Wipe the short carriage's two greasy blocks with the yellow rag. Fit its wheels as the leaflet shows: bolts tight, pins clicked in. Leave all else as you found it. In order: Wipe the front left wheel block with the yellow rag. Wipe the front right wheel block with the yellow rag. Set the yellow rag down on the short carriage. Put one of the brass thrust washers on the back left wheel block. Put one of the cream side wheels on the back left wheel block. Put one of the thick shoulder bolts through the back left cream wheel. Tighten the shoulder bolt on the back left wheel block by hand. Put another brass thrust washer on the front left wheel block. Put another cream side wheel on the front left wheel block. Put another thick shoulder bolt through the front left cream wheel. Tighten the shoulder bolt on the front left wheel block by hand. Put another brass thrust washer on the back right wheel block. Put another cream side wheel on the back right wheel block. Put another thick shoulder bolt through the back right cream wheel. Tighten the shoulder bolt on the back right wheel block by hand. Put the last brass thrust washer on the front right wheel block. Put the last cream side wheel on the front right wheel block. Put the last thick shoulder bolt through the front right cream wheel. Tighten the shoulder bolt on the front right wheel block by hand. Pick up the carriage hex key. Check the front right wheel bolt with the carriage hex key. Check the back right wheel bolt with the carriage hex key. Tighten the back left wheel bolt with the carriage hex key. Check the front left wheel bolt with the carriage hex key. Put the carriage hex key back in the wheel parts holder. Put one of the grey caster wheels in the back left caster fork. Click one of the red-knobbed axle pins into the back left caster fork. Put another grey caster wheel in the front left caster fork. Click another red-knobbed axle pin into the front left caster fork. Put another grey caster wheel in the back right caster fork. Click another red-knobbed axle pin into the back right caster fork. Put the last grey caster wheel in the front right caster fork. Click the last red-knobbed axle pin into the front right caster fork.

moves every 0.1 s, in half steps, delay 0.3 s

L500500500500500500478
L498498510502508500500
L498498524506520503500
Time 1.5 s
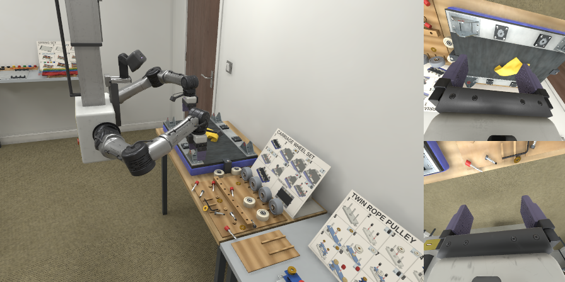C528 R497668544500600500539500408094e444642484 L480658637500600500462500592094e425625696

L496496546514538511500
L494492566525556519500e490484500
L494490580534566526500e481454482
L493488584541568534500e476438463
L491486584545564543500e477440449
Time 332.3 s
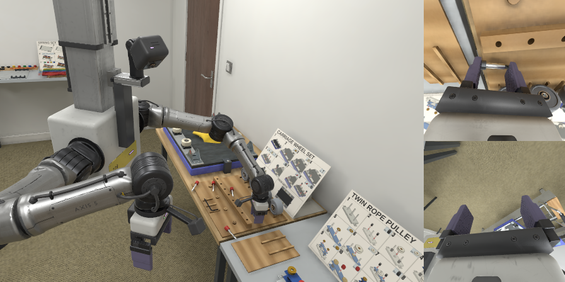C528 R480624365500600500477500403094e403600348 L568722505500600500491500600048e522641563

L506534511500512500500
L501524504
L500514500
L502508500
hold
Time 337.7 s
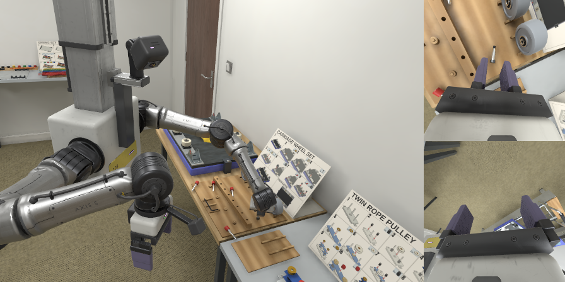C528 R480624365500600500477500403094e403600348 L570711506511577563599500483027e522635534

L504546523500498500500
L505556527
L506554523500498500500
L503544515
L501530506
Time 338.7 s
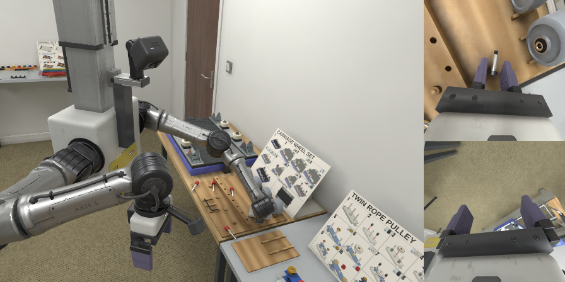C528 R480624365500600500477500403094e403600348 L571727512510577563599500485027e520649535

hold
L500500500
hold
hold
hold
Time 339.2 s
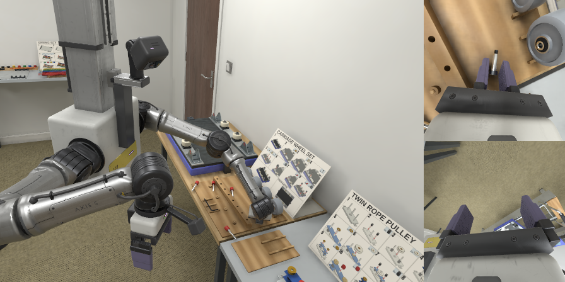C528 R480624365500600500477500403094e403600348 L571727512510577563599500485018e520649535

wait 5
L500498500
L500490502
L499478504
L495468517496500501500
L487462540489500502500
L477464569481500503500e516436615
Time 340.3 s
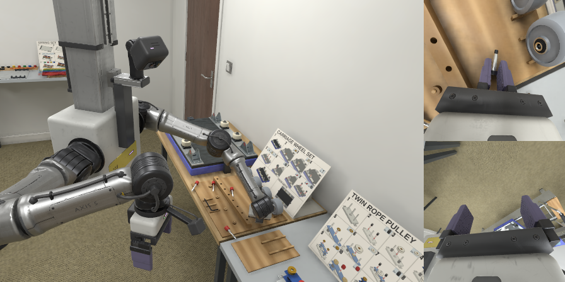C528 R480624365500600500477500403094e403600348 L571726513510577563599499485015e520648535

L467472596475498506500
L458478608472498507500
L454480612470500507500
L450480611469500505500
L448480610469500505500e442472654
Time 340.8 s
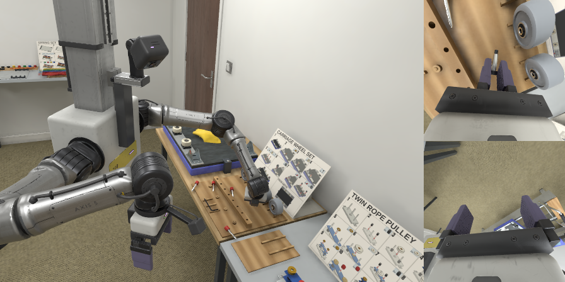C528 R480624365500600500477500403094e403600348 L566717529508586550599499485015e523635559

L446478610468500507500e427476647
L444478608468500507500e414484641
L440478605468500507500e399494632
L437478602469500505500e389498622
L435478600469500505500
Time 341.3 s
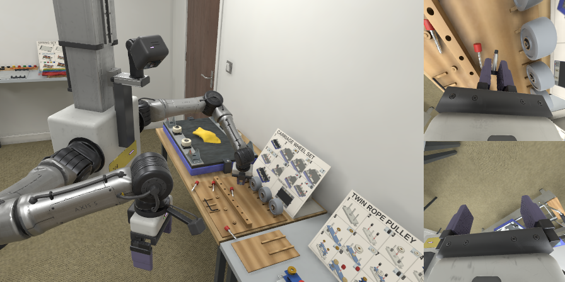C528 R480624365500600500477500403094e403600348 L552711559504597524599500485015e510627602

L433478600468500507500
L431478599470500507500
L430476597471500505500
L426476594469500505500
L425476592468500507500e365524537
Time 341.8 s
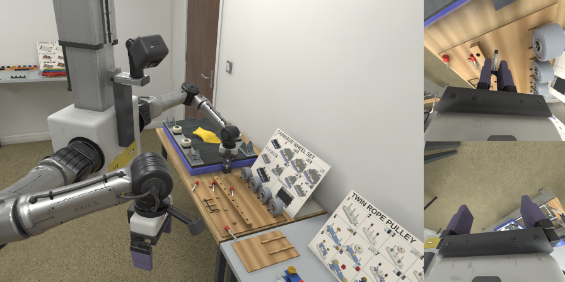C528 R480624365500600500477500403094e403600348 L534705586499600494599500485015e479627633

L421476591468500507500
L419476587469500505500
L417476587471500505500
L415476586470500507500e405520499
L414476584470500507500e414520495
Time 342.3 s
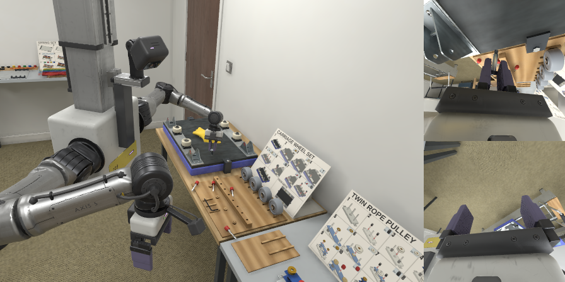C528 R480624365500600500477500403094e403600348 L514698611495594466599499485015e443632645

L412476582470500507500e428518491
L413482578471500505500
L421492569473502505500
L438502554481502505500
L461508534487500504500
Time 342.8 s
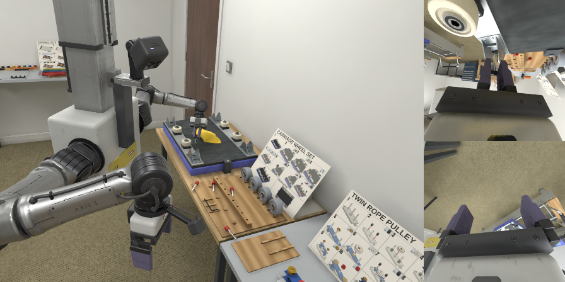C528 R480624365500600500477500403094e403600349 L490691634492580441599499486015e418637645

L481510517
hold
hold
hold
hold
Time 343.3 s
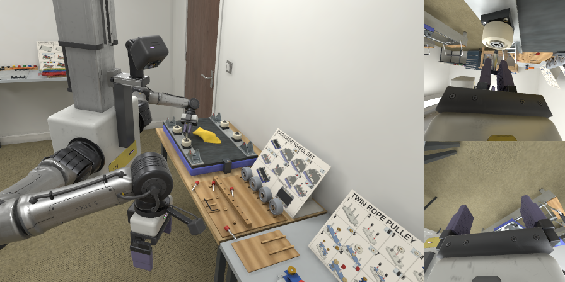C528 R480624365500600500477500403094e403600348 L478692644490571430599500486015e411639644

L500504500498500500500
L500510498
L500512498
L500514498
L500512500498500500500
hold
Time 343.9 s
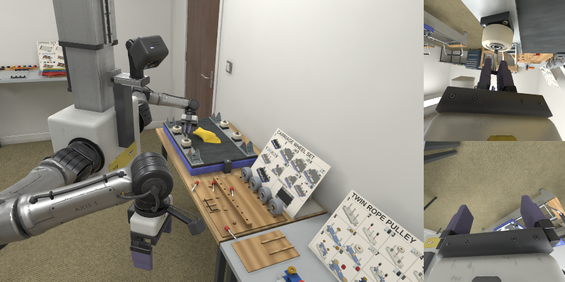C528 R480624365500600500477500403094e403600348 L478693644490571430599500485015e411639644

L500502500
hold
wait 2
L500504500
L500508500
L500512500
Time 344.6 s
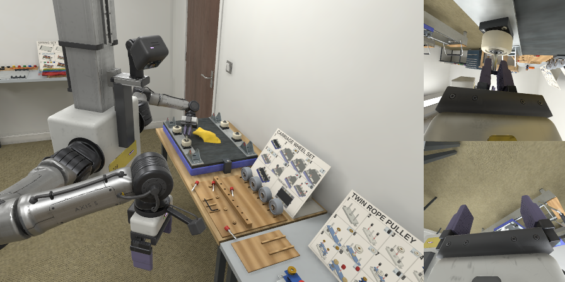C528 R480624365500600500477500403094e403600348 L478696644490570429599499485015e412639644

L500514500
L500512500
L500508500
hold
L500502500
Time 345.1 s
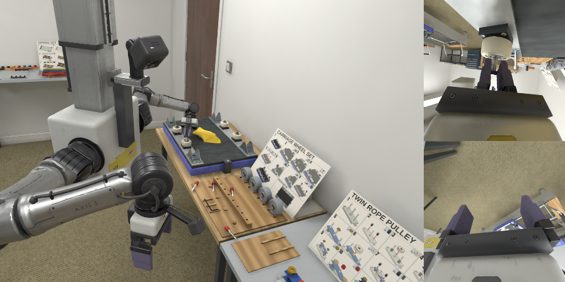C528 R480624365500600500477500403094e403600348 L478698644490570429599499485015e413640644

hold
hold
L500500500500500502512
hold
hold
hold
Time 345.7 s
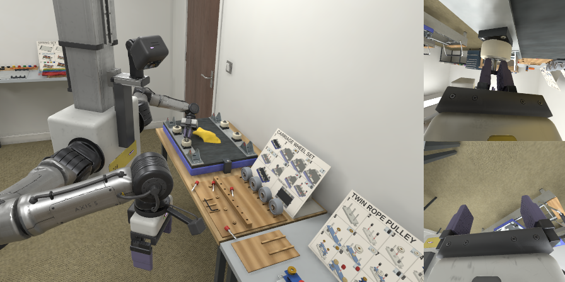C528 R480624365500600500477500403094e403600348 L478699644490570429599500485015e413640644

hold
hold
hold
hold
hold
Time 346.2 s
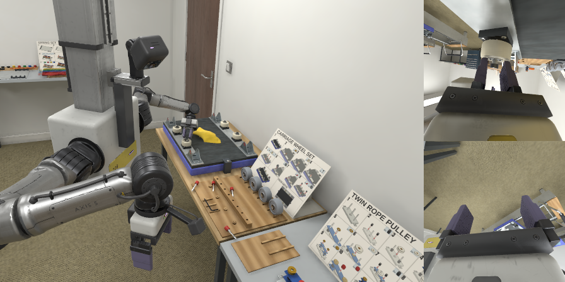C528 R480624365500600500477500403094e403600348 L478699644489570429599500485027e413640644

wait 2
L500498500
L500494500
L500486500502496502500
L500480500504490509500
L500478500511478520500e490488500
L500480500514464533500e488482500
L498486500519450544500e488476500
L498494498521440551500
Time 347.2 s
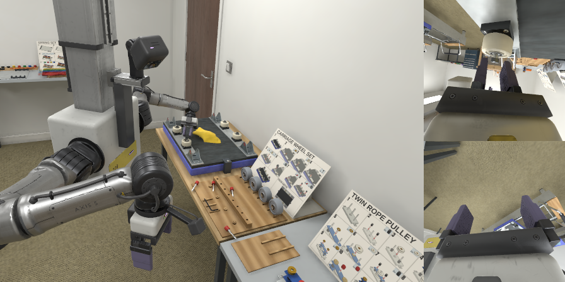C528 R480624365500600500477500403094e403600348 L478696644490571430599505491027e412639644

L500500498523434551500
L502500500524432549500
L500500500524430547500
L498500498522430545500e492472501
L500500498521428542500
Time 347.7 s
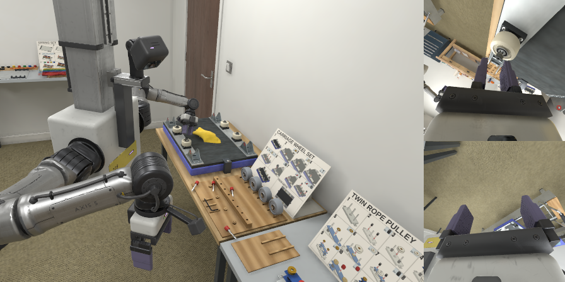C528 R480624365500600500477500403094e403600348 L478694644491580440579542544027e410632644

L500502500521426540500
L500502500522426538500
L500500500522424538500e496472497
L500500500520422534500
L500500498521422532500
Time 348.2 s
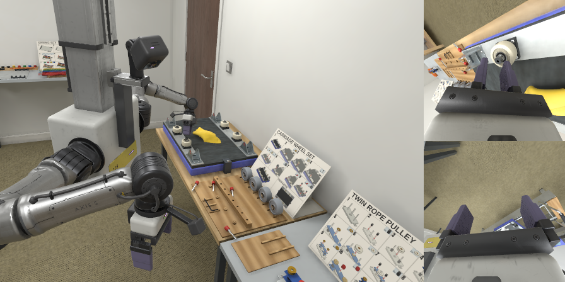C528 R480624365500600500477500403094e403600348 L478694643494588453514547587027e408623644

L498500498519422530500
L500502498520420526500e498476498
L500500500520418524500
L500500500518418522500
L500500500517418519500
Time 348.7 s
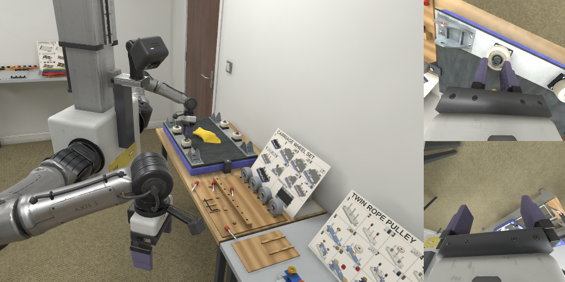C528 R480624365500600500477500403094e403600349 L478694643495594467439524576027e409615643

L500500500517416517500
L498500498518416515500e505476495
L498500500518416513500
L500500500517414509500
L500498500517416507500e507476495
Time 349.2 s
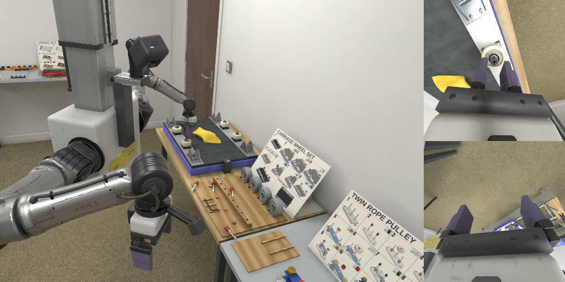C528 R480624365500600500477500403094e403600348 L478694643497598481401500512027e410607642

L500500500515418505500
L500500498514424502500
L500500500512442502500e502490498
L500500500508464499500
L500500500504482499500
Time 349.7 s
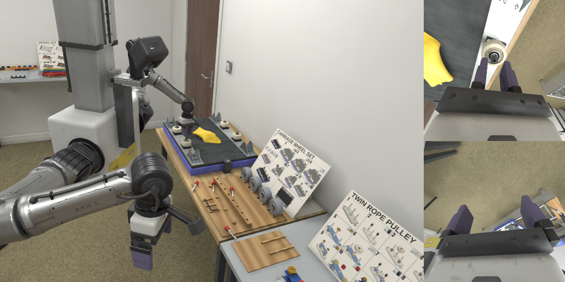C528 R480624365500600500477500403094e403600348 L478694643499600494417496445027e411601641

hold
hold
L500508498500500500497
L500518498
L500526498
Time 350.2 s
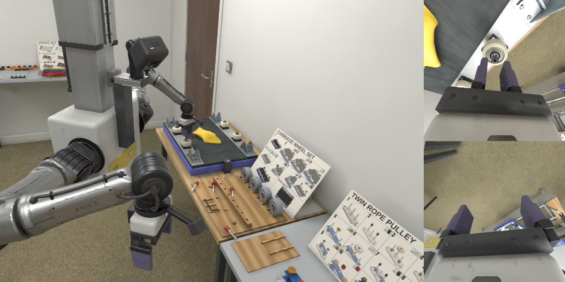C528 R480624365500600500477500403094e403600348 L478694643500600500438500422027e412599641

L500528500
L500522500
L500514500
L500508500
L500502500
